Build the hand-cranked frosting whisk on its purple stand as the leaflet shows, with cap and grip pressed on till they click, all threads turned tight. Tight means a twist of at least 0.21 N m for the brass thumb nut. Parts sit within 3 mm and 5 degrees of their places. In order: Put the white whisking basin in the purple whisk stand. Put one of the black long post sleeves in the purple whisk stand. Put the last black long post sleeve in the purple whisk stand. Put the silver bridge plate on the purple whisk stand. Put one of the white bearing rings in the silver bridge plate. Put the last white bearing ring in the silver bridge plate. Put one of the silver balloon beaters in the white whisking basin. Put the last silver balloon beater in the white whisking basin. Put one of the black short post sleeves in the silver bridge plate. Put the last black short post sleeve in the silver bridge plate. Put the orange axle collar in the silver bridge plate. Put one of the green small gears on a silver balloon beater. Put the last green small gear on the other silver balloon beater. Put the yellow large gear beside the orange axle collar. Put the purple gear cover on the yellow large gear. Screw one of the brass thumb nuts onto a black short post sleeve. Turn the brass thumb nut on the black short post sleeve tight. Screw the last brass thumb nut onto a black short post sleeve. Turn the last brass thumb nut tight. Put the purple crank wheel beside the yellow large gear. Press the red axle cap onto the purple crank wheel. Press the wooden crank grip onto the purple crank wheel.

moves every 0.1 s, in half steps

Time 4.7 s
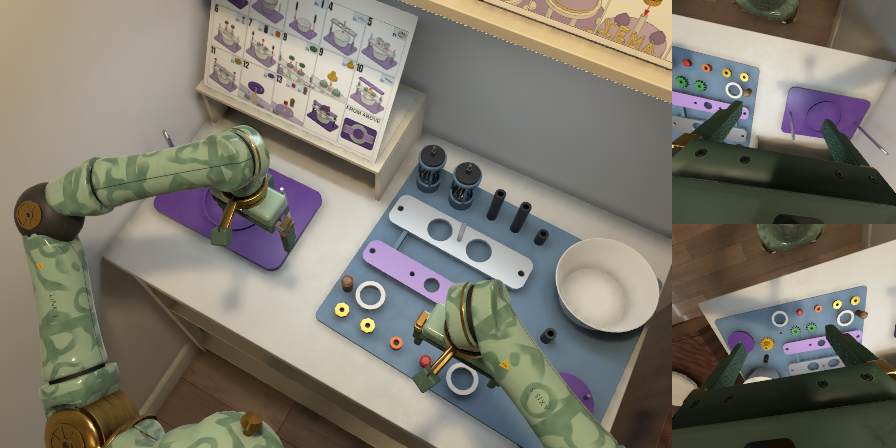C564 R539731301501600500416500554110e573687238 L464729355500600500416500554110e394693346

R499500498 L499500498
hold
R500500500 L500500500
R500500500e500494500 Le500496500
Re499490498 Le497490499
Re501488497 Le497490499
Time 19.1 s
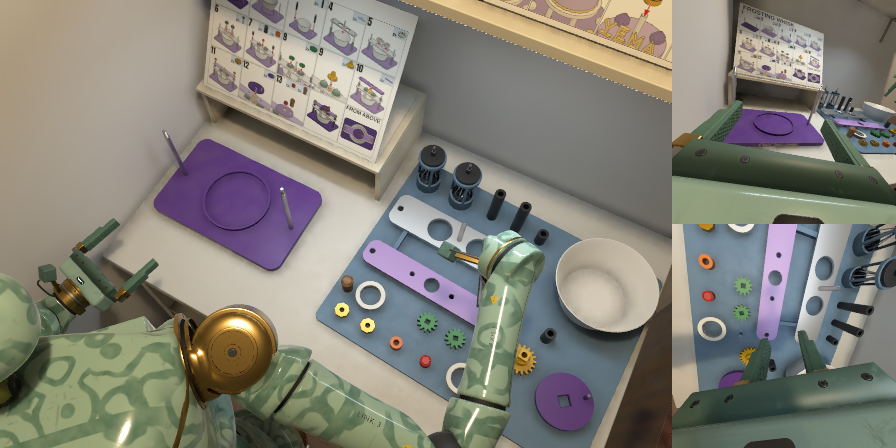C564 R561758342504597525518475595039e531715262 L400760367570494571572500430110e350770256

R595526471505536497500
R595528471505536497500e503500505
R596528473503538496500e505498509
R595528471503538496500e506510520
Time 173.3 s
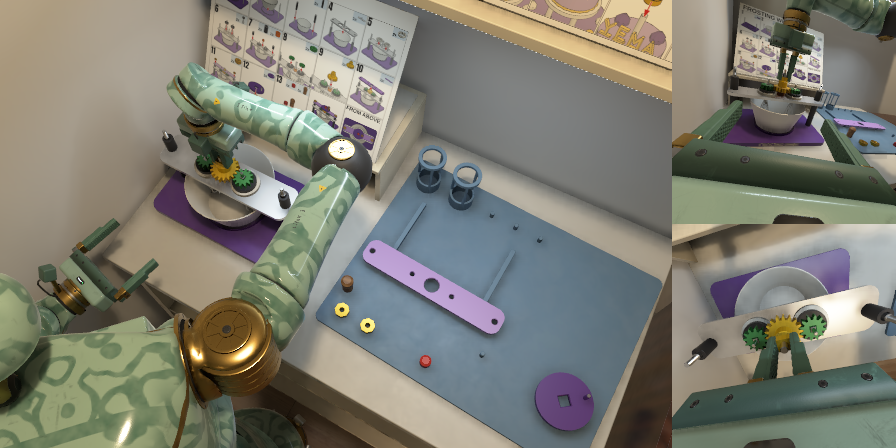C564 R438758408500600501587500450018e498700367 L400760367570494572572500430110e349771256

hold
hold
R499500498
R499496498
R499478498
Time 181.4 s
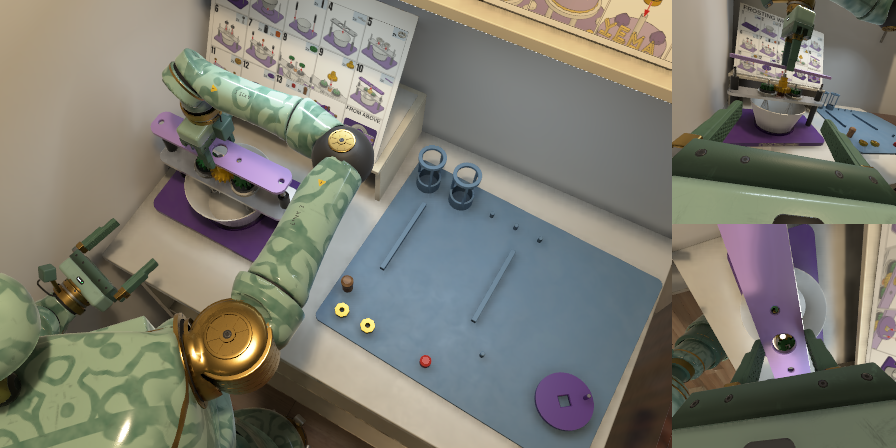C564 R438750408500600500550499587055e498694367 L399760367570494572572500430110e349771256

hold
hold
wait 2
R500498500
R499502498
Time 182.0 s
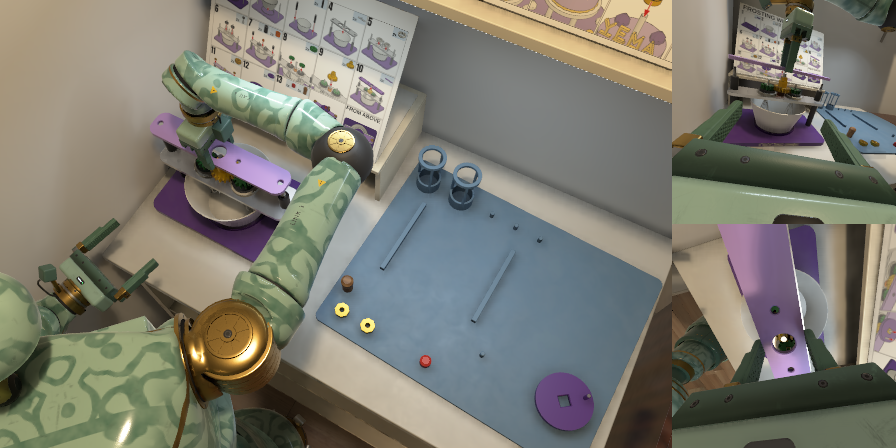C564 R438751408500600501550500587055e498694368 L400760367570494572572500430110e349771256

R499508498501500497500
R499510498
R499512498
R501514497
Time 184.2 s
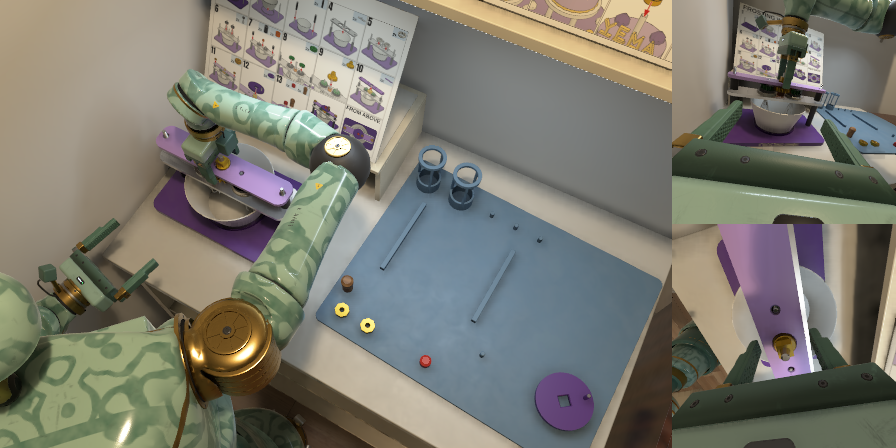C564 R438761407501600501550499587068e497699368 L400760367570494572572500430110e349771256

R512450489500490500500
R531446468500486500500
R548456448500484500500
R563474434500482500500
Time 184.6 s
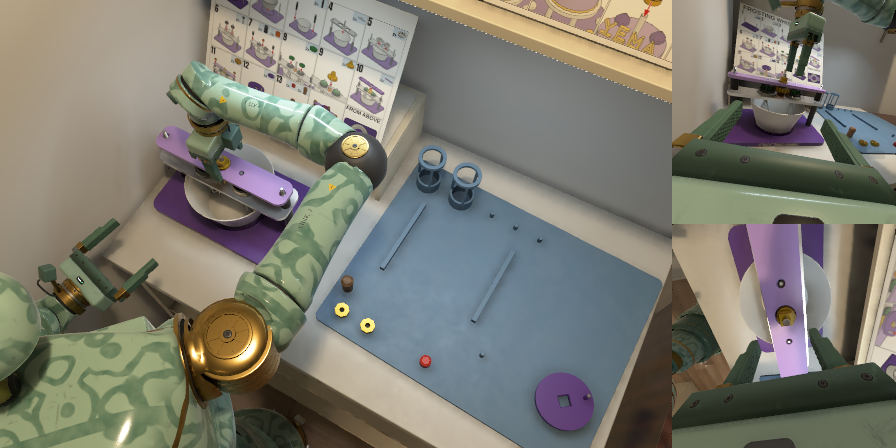C564 R444750401501600501541498591068e505693364 L400760367570494571572500430110e349771257

R571490425498482501476
R573496424498482501500
R573502424498482501500
R573512424497482499500
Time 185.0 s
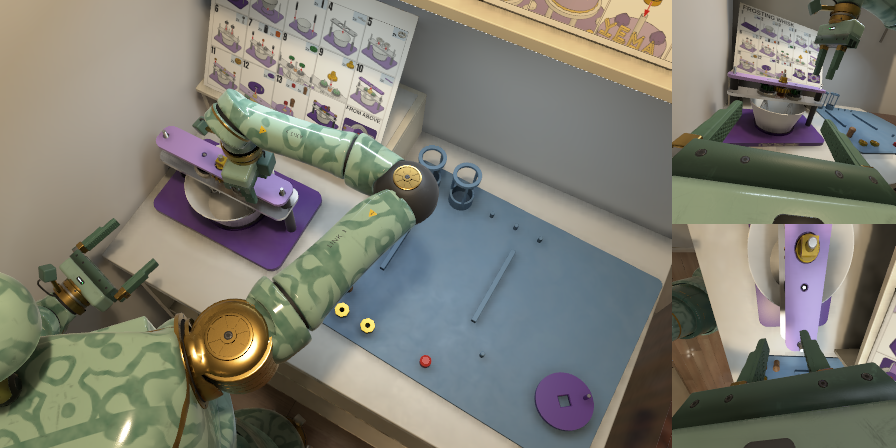C564 R460749385500600502528498596044e523693349 L400760367570494571572500430110e349771257

R570524426499482498500
R567538429499480498500
R563548431497482499500
R561554435497482499500
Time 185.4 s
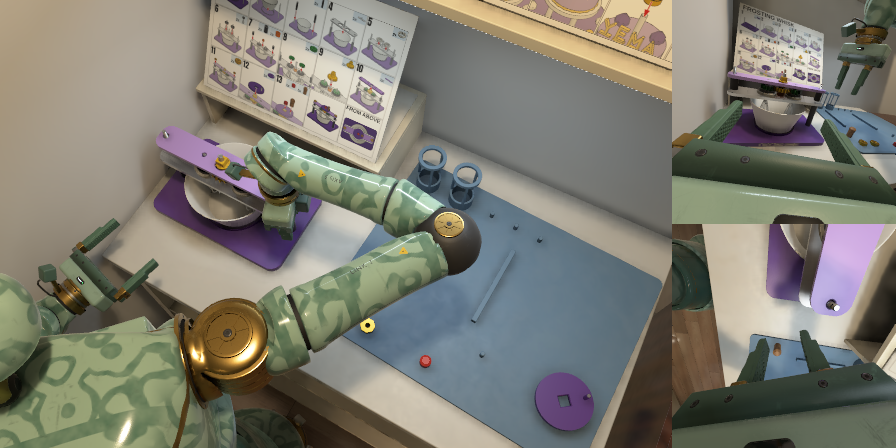C564 R473756371501600502516498599044e535694331 L400760367570494571572500430110e349771257

R560558437498482501500
R560558437500484500500
R560558437500484500500
R558558438500482500500
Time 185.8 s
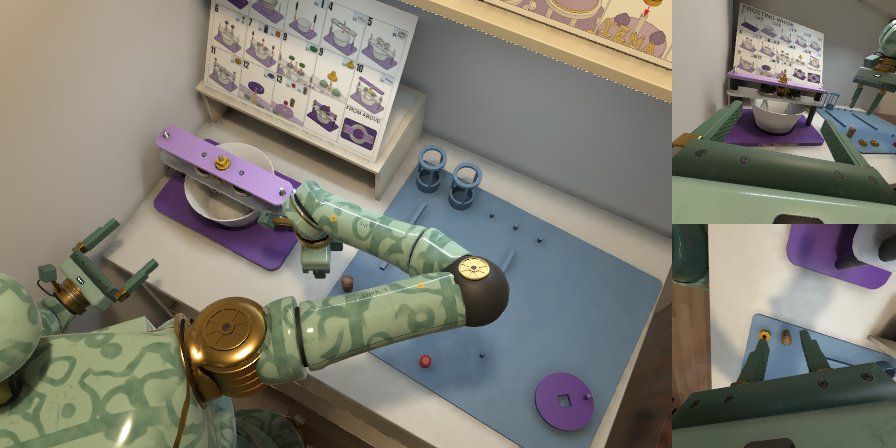C564 R488770356500600501501499600044e541692312 L400760367570494571572500430110e349771257

R558558438499482498500
R558556438499484498500e506484438
R557554441500484500500e502488443
R553550446500484500500e500490453
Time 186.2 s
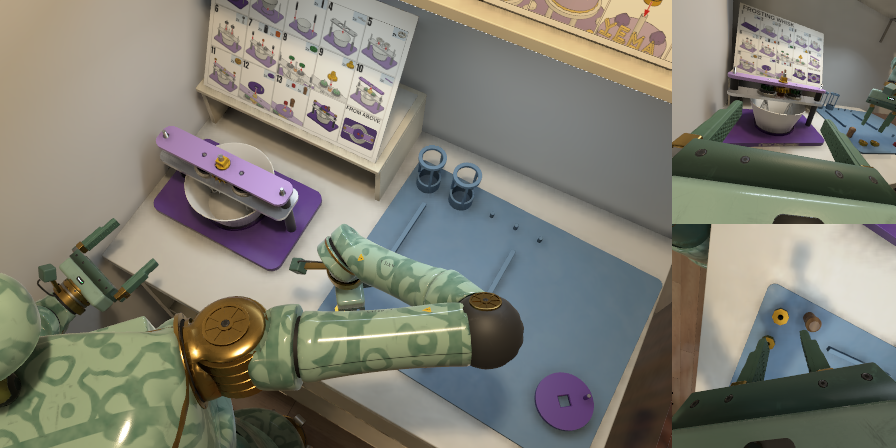C564 R501783342500600501487499599044e542689299 L400760367570494571572500430110e349770257

R542540456500488500500e498490470
R527528470500492500500
R516516483
hold
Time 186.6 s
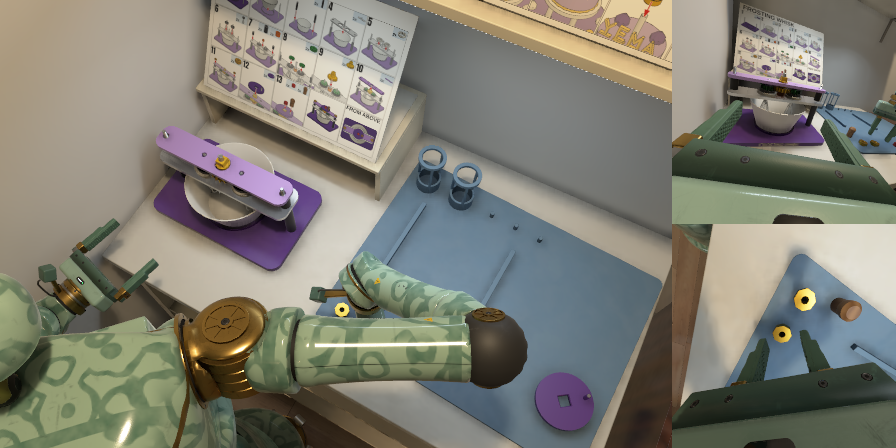C564 R507790335500600501481499598044e542687294 L400760367570494571572500430110e349771257

hold
R500498500
hold
R500510500500498500500
R499526498
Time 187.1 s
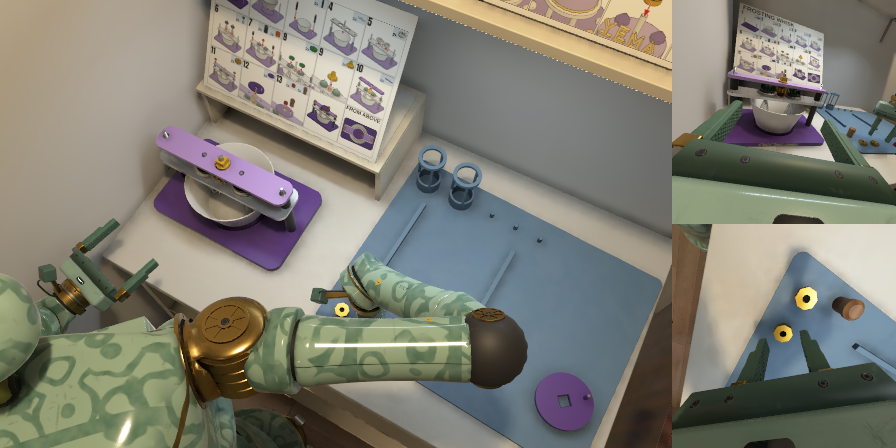C564 R508790335500600501481500598044e542687295 L400760367570494571572500430110e349771256

R501534497500498500500
R499532498
R500522500
hold
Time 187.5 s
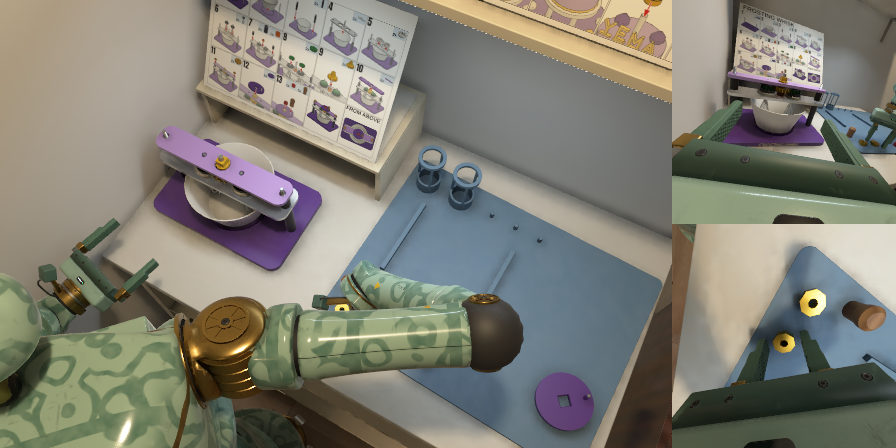C564 R508798335500600500479500598044e542690300 L400760367570494572572500430110e349771256

hold
R499498498500500500460
R500498500500500500460
R500500500500500500464
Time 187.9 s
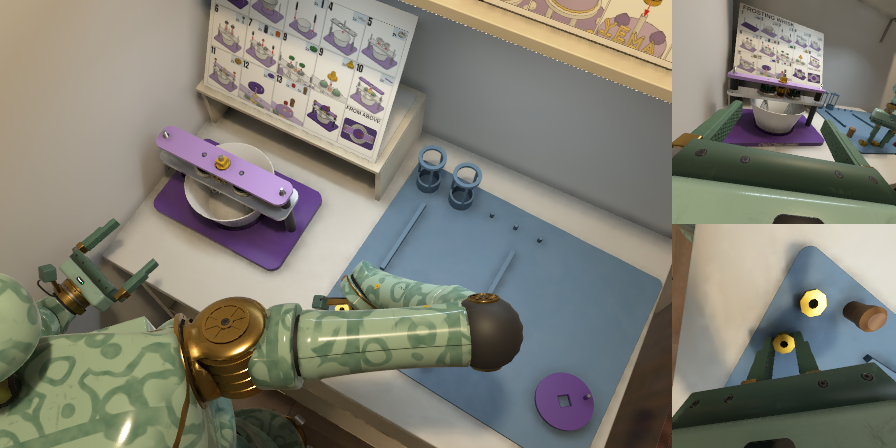C564 R508798335500600500479500598027e542690300 L400760367570494572572500430110e349771256

hold
R500496500
R498482501500494500500
R498464505500488500500
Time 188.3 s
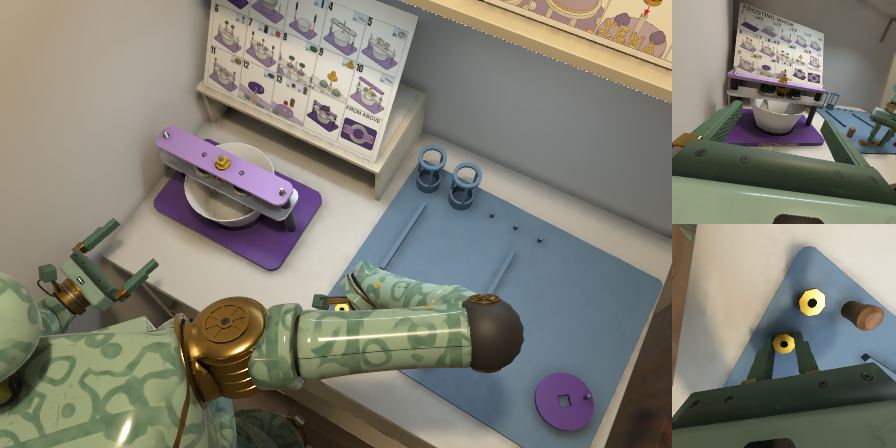C564 R508796335500600501477500597027e542689299 L400760367570494572572500430110e349771256

R493450517500480500500
R486444534500472500500
R482446552500468500500
R479450563500466500500
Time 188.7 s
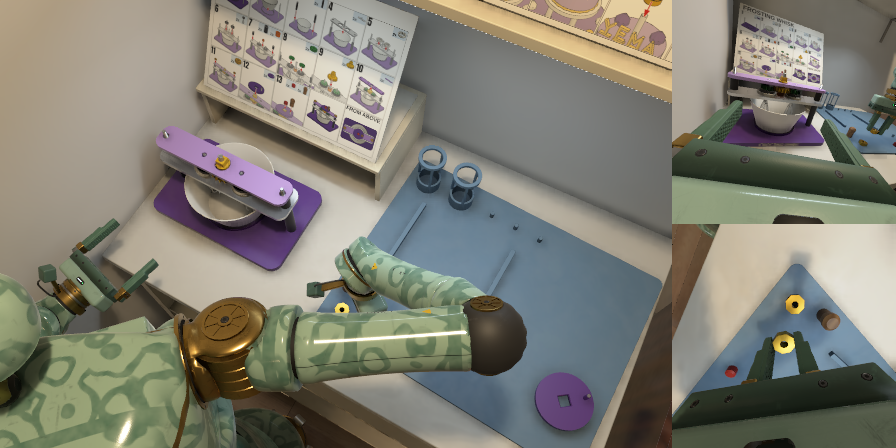C564 R505785342500600501459499591027e542685299 L400760367570494572572500430110e349771256

R474452567500466500500
R471450567500466500500
R469450566500466500500
R466450565500466500500
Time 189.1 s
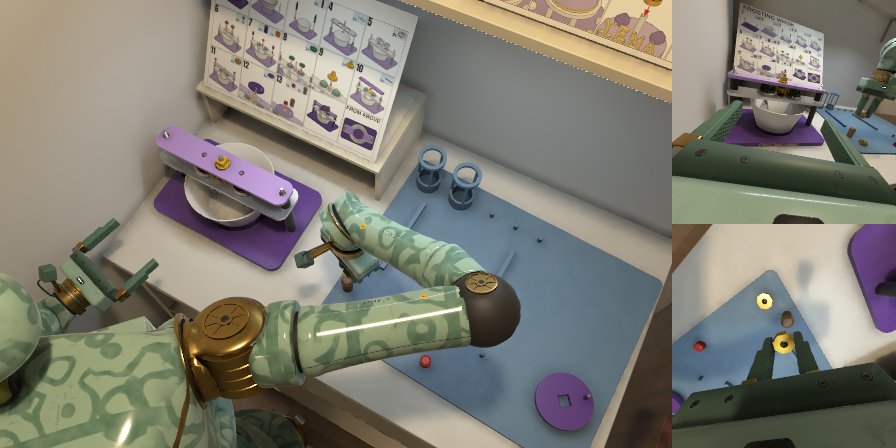C564 R499774357500600501437500577027e542687308 L400760367570494572572500430110e349771256

R462450562500466500500
R459450560500466500500
R456452559500466500500
R454452555500466500500
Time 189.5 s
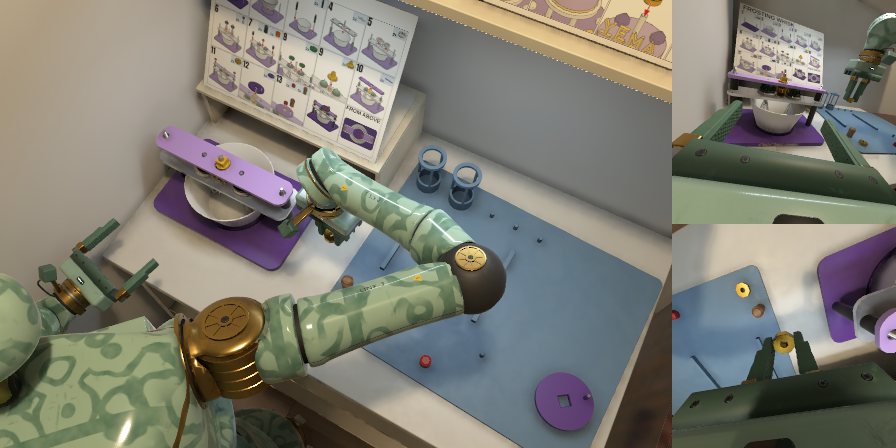C564 R490763371500600500419500558027e539691320 L400760367570494572572500430110e349771256

R452452552500466500500
R449454549501466502500
R451458545503468501500
R453464540502470499500e468504560
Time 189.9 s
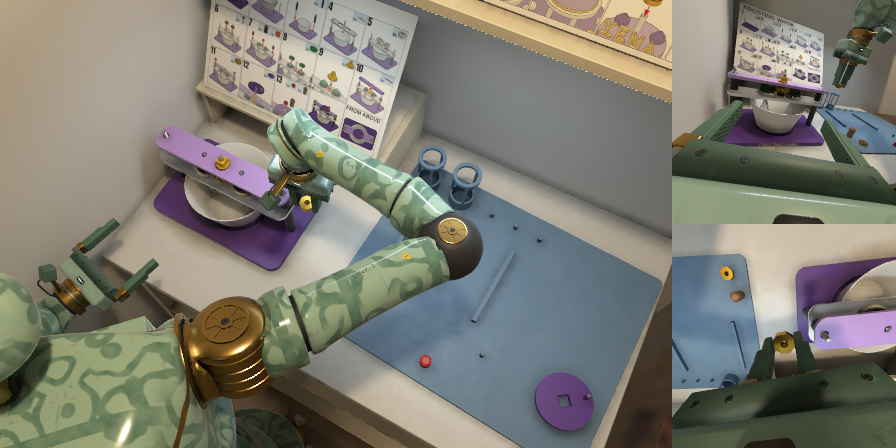C564 R480753381500600501406500535027e534695333 L400760367570494572572500430110e349771256

R450478539500472500500
R450492537500476500500
R462506526500482500500
R476510515502488499500
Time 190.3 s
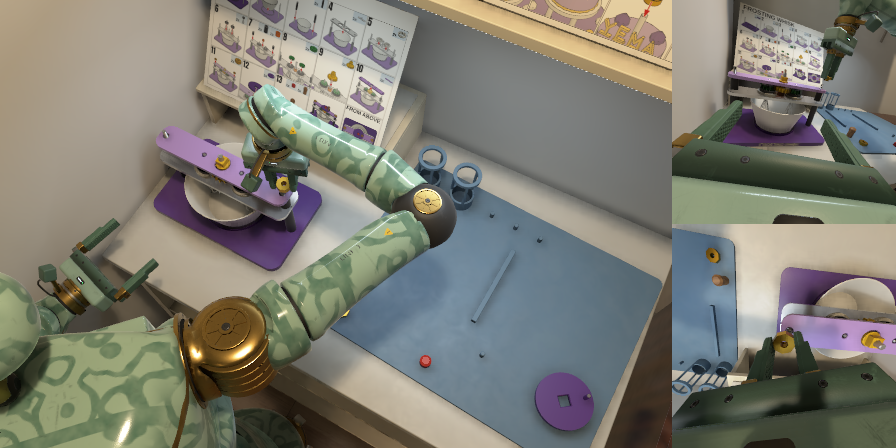C564 R469751389500600500402500518027e526697345 L399760367570494572572499430110e349770256

R489506506
R497502499501498502500
hold
hold
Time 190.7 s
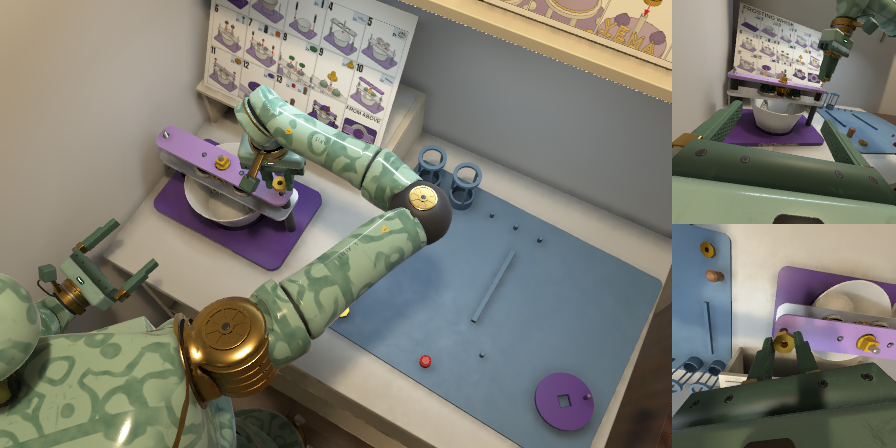C564 R468752390500600501401500515027e526697346 L400760367570494572572500430110e349770256

R500498500
hold
R500500500
R502506499501502497500
R501512497
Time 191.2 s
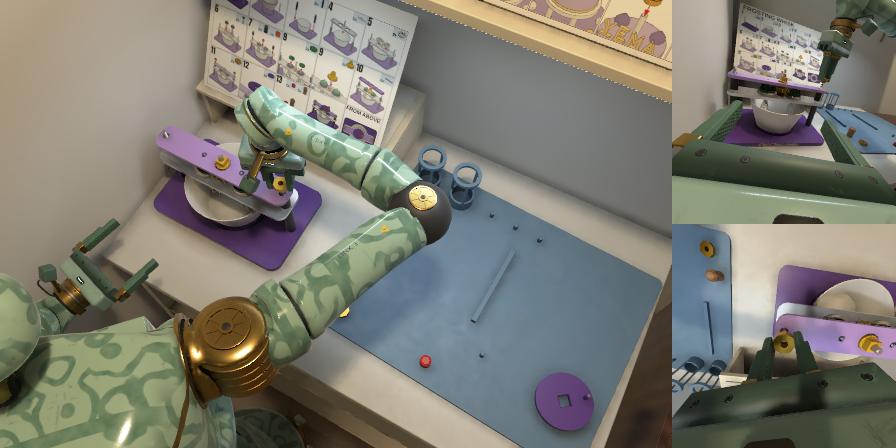C564 R468753390501600501401501516027e525697346 L400760367570494572572500430110e349770256

R499516498
R500516500
R500516500
R500512500
